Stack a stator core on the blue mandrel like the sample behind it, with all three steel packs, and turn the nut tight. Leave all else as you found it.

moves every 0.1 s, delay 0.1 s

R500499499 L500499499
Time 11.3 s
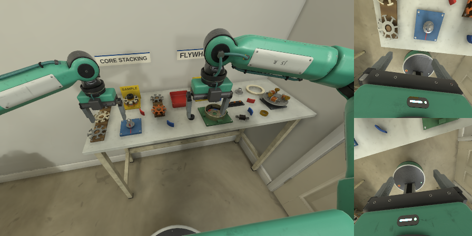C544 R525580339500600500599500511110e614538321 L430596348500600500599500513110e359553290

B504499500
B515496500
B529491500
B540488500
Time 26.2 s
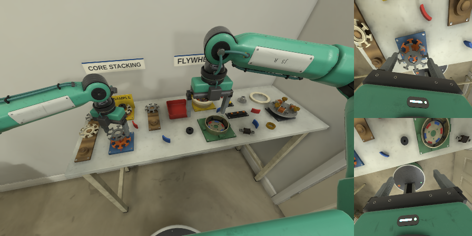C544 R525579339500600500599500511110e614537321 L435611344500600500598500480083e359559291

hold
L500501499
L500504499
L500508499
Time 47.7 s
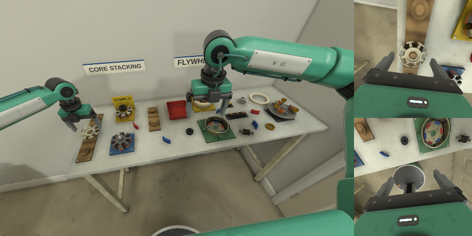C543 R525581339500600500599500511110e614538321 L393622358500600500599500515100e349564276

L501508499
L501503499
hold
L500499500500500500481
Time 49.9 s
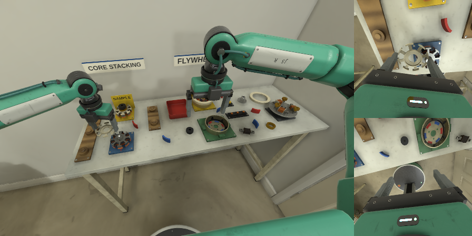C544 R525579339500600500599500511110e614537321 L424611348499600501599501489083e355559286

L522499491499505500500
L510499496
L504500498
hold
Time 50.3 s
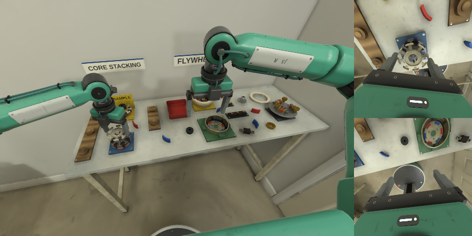C544 R525579339500600500599500511110e614537321 L435611344499600500598501480083e360560291

hold
L499501499
L499503499
L499505499
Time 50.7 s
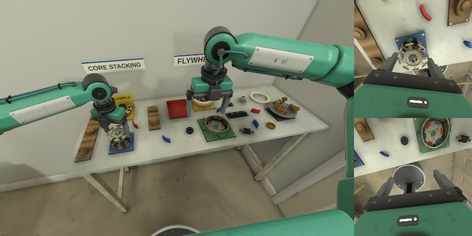C543 R525579339500600500599500511110e614537321 L435612344500600500598500481083e360560291

L500507499
L500509499
L500510500
L500510500
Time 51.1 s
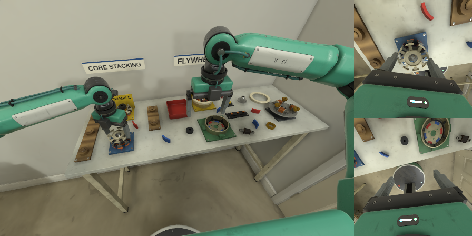C544 R525579339500600500599500511110e614537321 L435615344499600500598500481083e360562291

L501509499
L501507499
L500504499
L500503499
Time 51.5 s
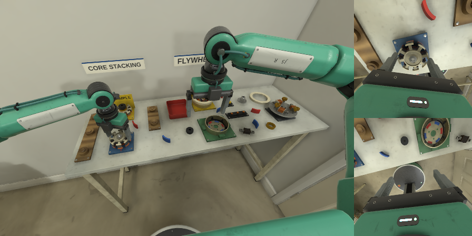C544 R525579339500600500599500511110e614537321 L435619344500600500598500481083e360564291

hold
hold
L500500499
L500500499500500500514
hold
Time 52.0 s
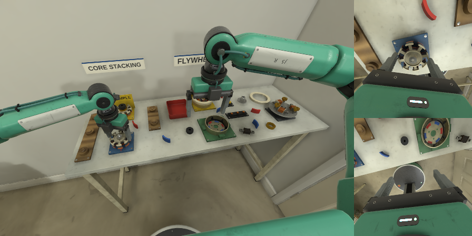C543 R525579339500600500599500511110e614537321 L435620344500600500598500481083e359564291

hold
hold
R502499499 L500497499
R507499501500502500500 L500490499
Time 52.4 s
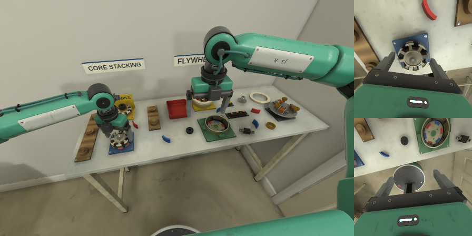C544 R525579339500600500599500511110e614537321 L435620344500600500598500481097e359564290

R516499504500505500500 L499482498
R530499509500508500500 L492470495
R543499514500512500500 L482465491
R552499517500516500500 L467473485e479488473
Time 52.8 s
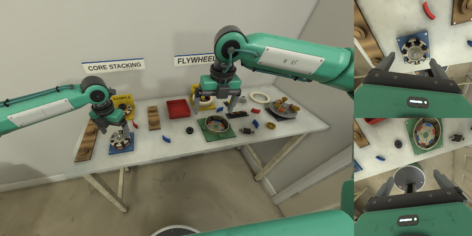C544 R534579342500600500600500503110e620539317 L433611343500600500598500481097e358562289

R557499518500520500500 L454484479e473492460
R559499519501523500500 L443494475e469498450
R558499519501525499500 L441498473e471501445
R558503520500526499500 L439500473e475501443
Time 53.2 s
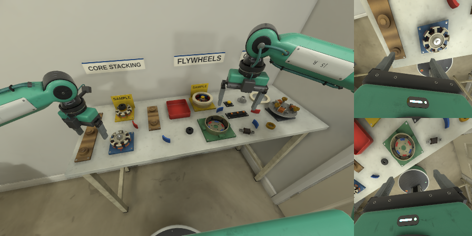C543 R558579349499600500596501473110e634543305 L412605335500600500598500481097e347558273

R559510520500526499460 L439499473e479500443
R559522520500526500460 L440499473e483500443
R559533520501526500467 L441499473
R559541520501525499500 L444500475
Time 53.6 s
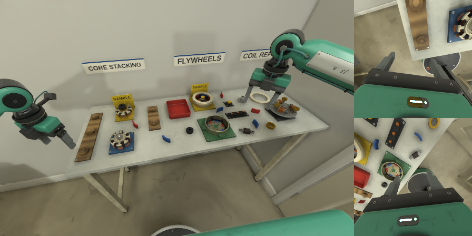C543 R583586358499600500579500438064e644548293 L387605324500600500598500481097e338558249

R559543520500524499500 L450499478
R558544520500521500500e508511486 L464499484
R555544518501517500500e506509489 L479499490
R545543515501512499500e503507494 L491500496
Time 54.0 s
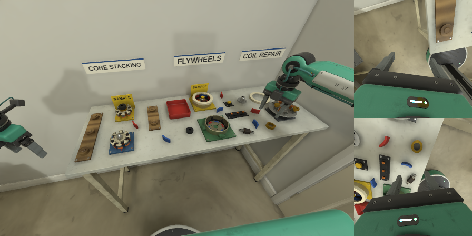C543 R608604366499600499554500416062e649554284 L368605316500600500598500481097e335559230

R533541511501509499500
R518531507501505500500
R507519502
R501508500
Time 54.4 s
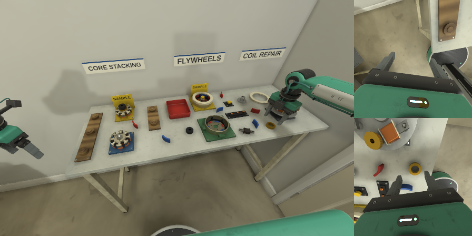C543 R620619370499600500545500410062e650557282 L367605315500600500598500481097e335558229

R499502499500500499500
hold
hold
hold
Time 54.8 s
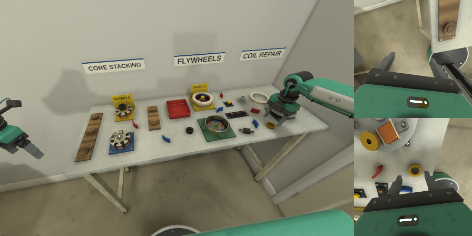C543 R620621370500600500545500410062e650558283 L367605315500600500598500481097e335558229

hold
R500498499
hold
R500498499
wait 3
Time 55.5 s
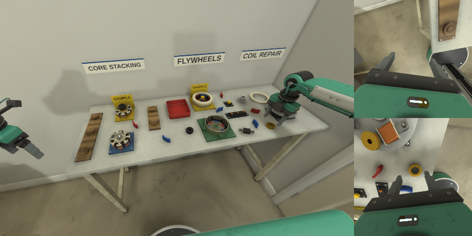C543 R620620370500600500545500411062e650558283 L367605315500600500598500481097e335558229

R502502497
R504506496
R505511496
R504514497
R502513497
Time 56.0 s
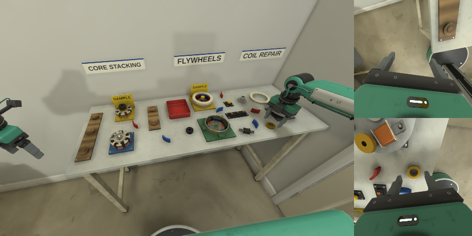C543 R621623369500600500545500410062e650558282 L367605315500600500598500481097e335558229

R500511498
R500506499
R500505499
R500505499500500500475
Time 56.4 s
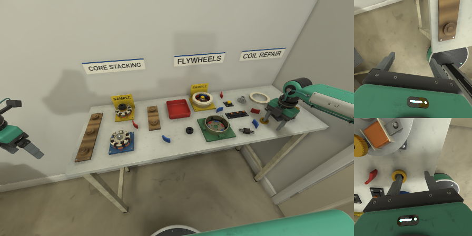C543 R622627369500600501545500410062e650559282 L367605316500600500598500481097e335558229

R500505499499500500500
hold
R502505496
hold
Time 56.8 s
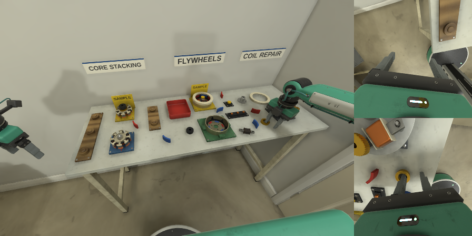C543 R622627369500600501544501410038e651559282 L367606316500600500598500481097e335558229

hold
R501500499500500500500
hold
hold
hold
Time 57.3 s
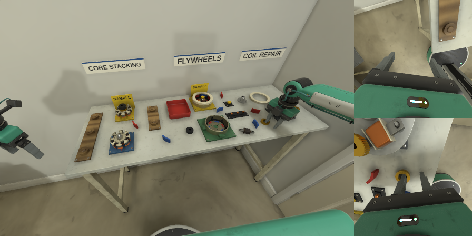C543 R621627369499600502544502410037e651559281 L367605315500600500598500481097e335558229

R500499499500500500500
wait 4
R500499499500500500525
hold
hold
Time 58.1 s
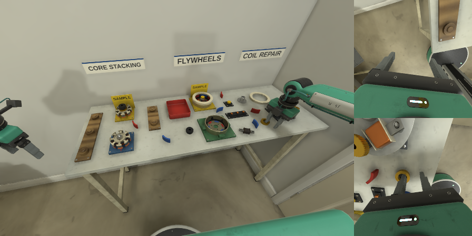C543 R621627369499600502544502410043e651559281 L367605315500600500598500481097e335558229

hold
R500497499499500499500
R501492497498500499500
R500485499499502500500
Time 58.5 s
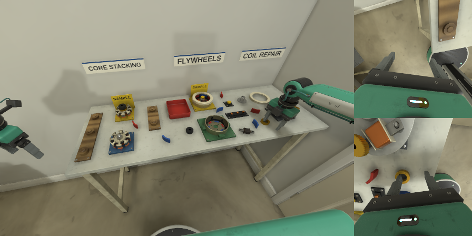C543 R621627369500600501544501410062e650559281 L367605315500600500598500481097e335558229

R498479503500505500500
R494480510500511500500
R491489516500518500500
R491498517500518500500
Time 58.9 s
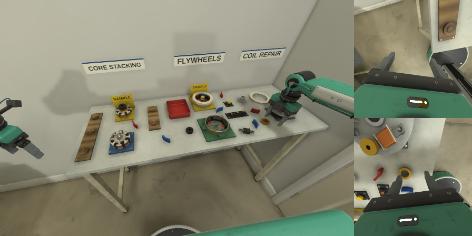C543 R621620371500600500537500407062e650558283 L367605315500600500598500481097e335558229

R494503510500511500500
R498503503500504500500
hold
R500500499
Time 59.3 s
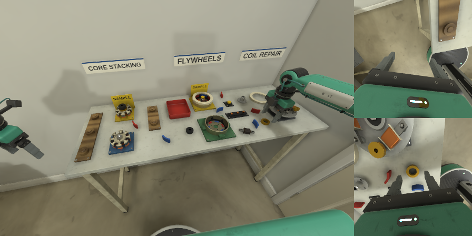C543 R618620375500600500520500402062e647558288 L367605315500600500598500481097e335558229

hold
hold
hold
R500506500
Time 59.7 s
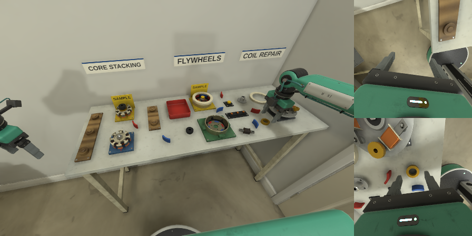C543 R618620376500600500520500402062e647558288 L367605315500600500598500481097e335558229

R500513500
R500518500
R500517499
R500511499
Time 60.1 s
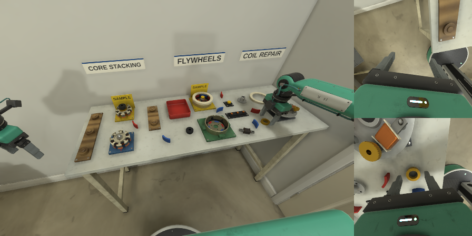C543 R618626376500600500520500402062e647559289 L367605315500600500598500481097e335558229

R501504499
hold
R500500499
R500499499500501500475
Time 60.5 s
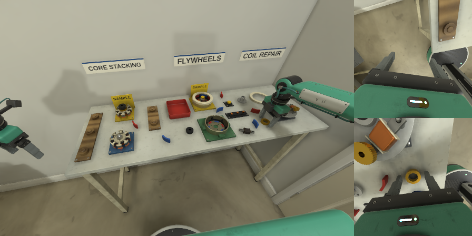C543 R618628376500600500520500402062e647560289 L367605315500600500598500481097e335558229

R500499499
R500499499
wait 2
R500499499501500500495
hold
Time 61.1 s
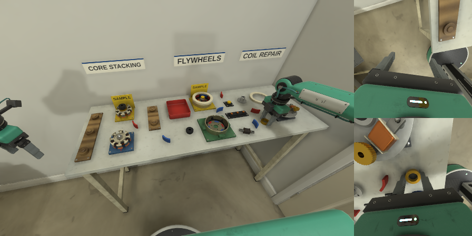C543 R618628376500600500519500402041e647560289 L367605315500600500598500481097e335558229

R500499499500500500500
hold
R500498499
R500491499
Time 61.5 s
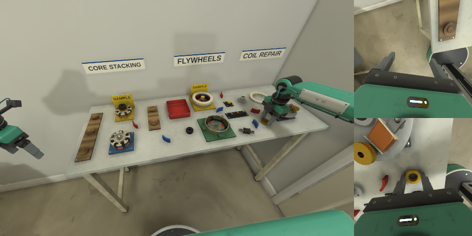C543 R618628376500600500519500402041e647560289 L367605315500600500598500481097e335558229

R499482499
R493468498
R484459497e498488502
R469461493
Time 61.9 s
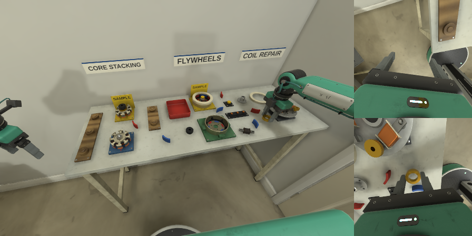C543 R616619375500600500519500402041e647559288 L367605315500600500598500481097e335558229

R454470490
R442483488
R436493487
R434499486e483496525 L500499499
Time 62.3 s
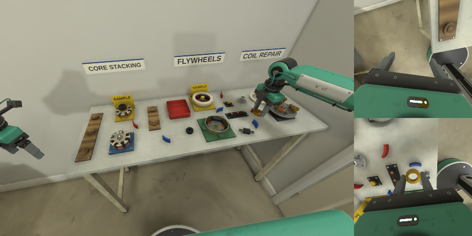C543 R596609372500600500519500402041e645555292 L367606315500600500598500481097e335558229

R434499486e480496528
R435499486e477495529
R435500486 Le500502501
R436499487
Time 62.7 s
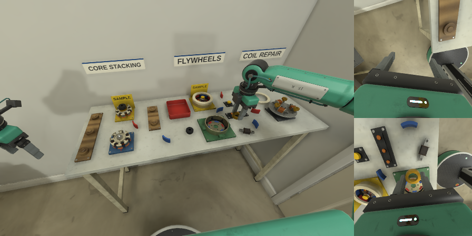C543 R568608367501600500519500402041e637552303 L367605315500600500598500481097e335557229

R435498487
R436500486
R435499486
R435499486
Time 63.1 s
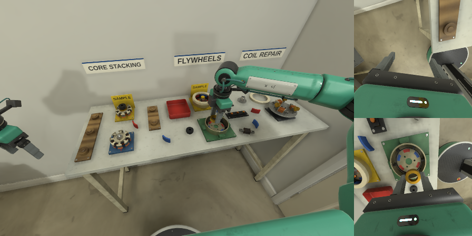C543 R540609362501600500519500402041e624552317 L367605315500600500598500481097e335558228

R436499487
R436499487
R436499486e447497525
R436499486e444496522
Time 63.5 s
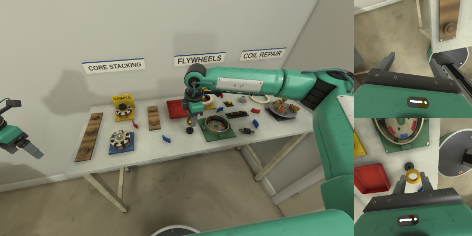C543 R513609357501600500519500402041e604551330 L367605315500600500598500481097e335558228

R436499487
R436499487
R435499486
R436499486
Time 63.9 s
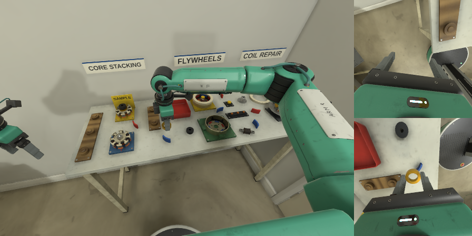C543 R485609353501600500519500402041e579551338 L367606315500600500598500481097e335558228

R436499487
R437498487
R436498487
R441499488
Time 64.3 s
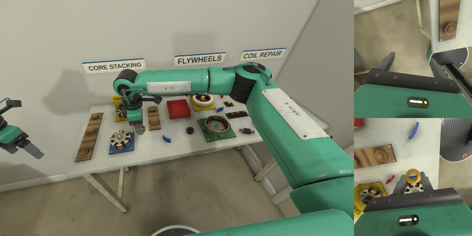C543 R458609348501600500519500402041e553551340 L367606315500600500598500481097e335558228

R446499489
R462498492
R476498495
R491499498
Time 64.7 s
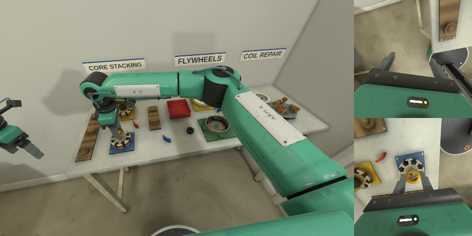C543 R438609344501600500519500402041e531552336 L368606315500600500598500481097e336558229

hold
R502499500
hold
hold
hold
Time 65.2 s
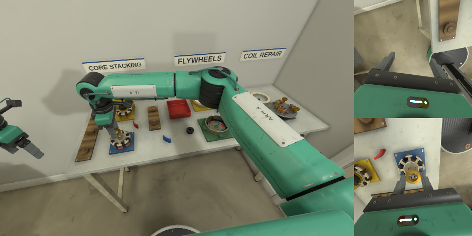C543 R436609344500600500519500402041e528552335 L367605315500600500598500481097e336558229

hold
R502499500
hold
R502499499
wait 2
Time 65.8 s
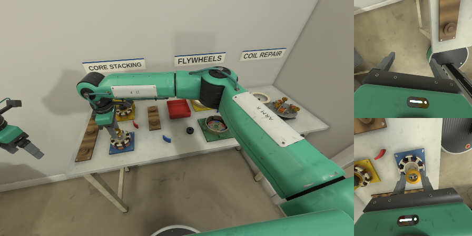C543 R436609344500600500519500402041e528552335 L367606315500600500598500481097e336558229

R503499501
R504499502
R504500503
R504502502
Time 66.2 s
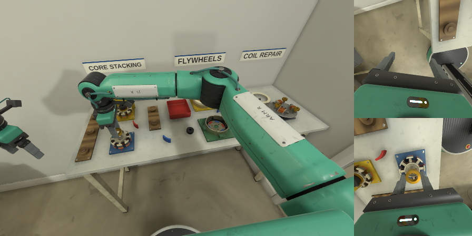C543 R437609345500600500519500402041e529552336 L367606315500600500598500481097e336558229

R503505501
R502508500
R501510499
R501511499
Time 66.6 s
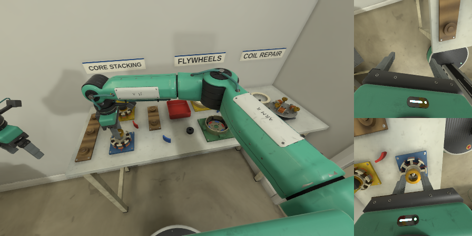C543 R438613346500600500519500402041e529553336 L367606315500600500598500481097e336558229

R501510499
R501509499
R501505499
R501502499
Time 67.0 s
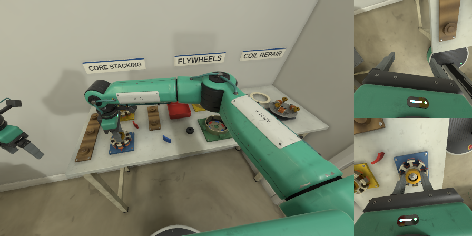C543 R437617346500600500519500402041e529556336 L367606315500600500598500481097e336558229

R501500499
hold
hold
hold
R501499499500500500513
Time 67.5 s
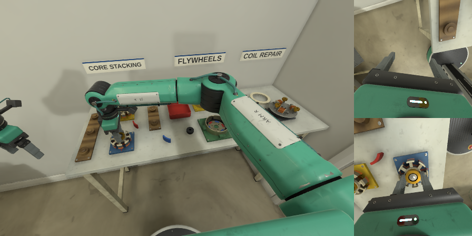C543 R437618346500600500519500402041e529556336 L367606315500600500598500481097e336558229

hold
hold
hold
R501498499
R501492499
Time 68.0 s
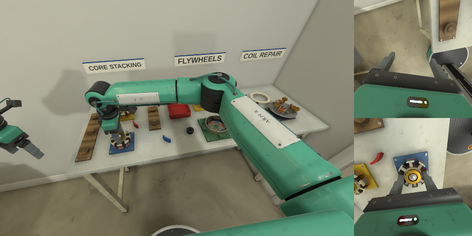C543 R437618345500600500519500402054e529557336 L367606315500600500598500481097e336558229

R503485500
R510483501500499500500
R520485503500498500500
R536491507500497501500
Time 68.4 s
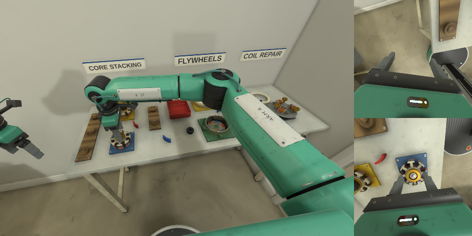C543 R440613346501600500520500402054e531554336 L367606315500600500598500481097e336558229

R550495511500497501500
R559499513500496500500
R562499513500494499504
R563499513499492499500e557498502
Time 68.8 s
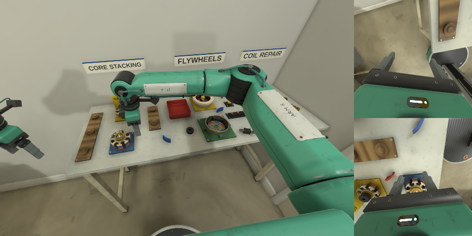C543 R461611350500600501526501403054e550552340 L367605315500600500598500481097e335558228

R564499513499492500500e560497498
R563499513500492500500
R563499513500493500500
R564499514500494499500
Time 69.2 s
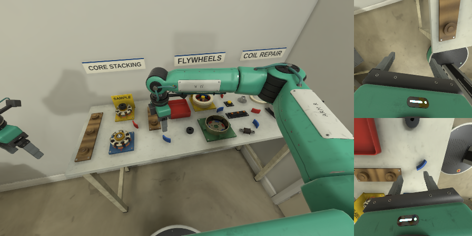C543 R487611356500600501537501407058e575551339 L367605315500600500598500481097e335558228

R561501513500495499500
R552509510500496500500
R539518507500497500500
R524521505
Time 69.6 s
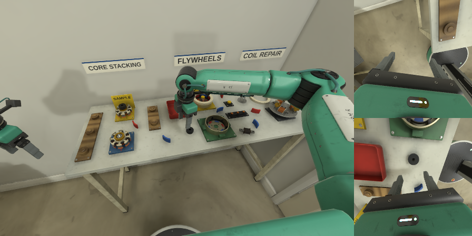C543 R511613360499600500543501410058e597553333 L367605315500600500598500481097e335558229

R511517502
R503509500
R501503499
hold
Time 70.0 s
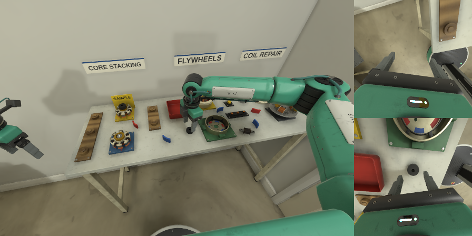C543 R515619361500600500544500410058e602557331 L367605315500600500598500481097e335558228

hold
R504507500500499500500
R506515501
R506519500
R503517500
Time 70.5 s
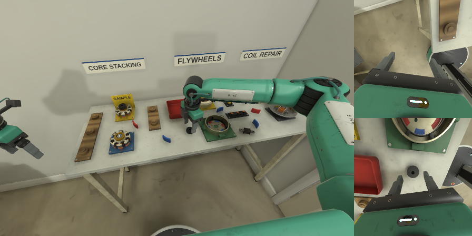C543 R516623362500600500545500411058e603558331 L367605315500600500598500481097e335558228

R501512499
R500506499
hold
hold
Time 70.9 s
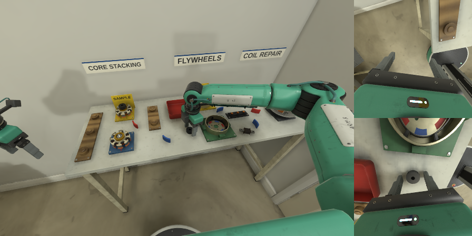C543 R516628362500600500545500411058e603561331 L367605315500600500598500481097e335558228

R501499499500500500477
hold
hold
R501499500500500500496
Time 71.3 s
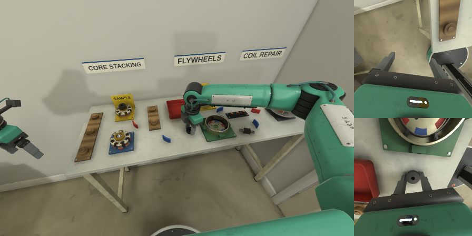C543 R516628362500600500545500411037e603561331 L367605315500600500598500481097e335558228

hold
hold
hold
R501492499e501493500
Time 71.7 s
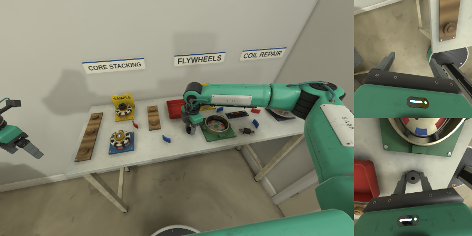C543 R516628362500600500545500411037e602561331 L367605315500600500598500481097e335558228

R500483499
R497469498500496500500
R491461497500490500500
R479462495500480500500
